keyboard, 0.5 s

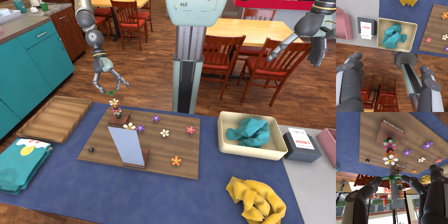R -283 481 614, 21 82 -53, 94 -1 35, 44, tips 0 -32 145, 23 87 141, 0 29 146, -23 90 140. L 450 279 533, 0 100 0, -99 0 10, 126, tips 0 76 145, 23 -74 147, 0 -74 147, -23 -74 147. Base. Camera 718, 0 72 69, 100 0 0

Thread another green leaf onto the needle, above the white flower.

R> f44 w1 x15
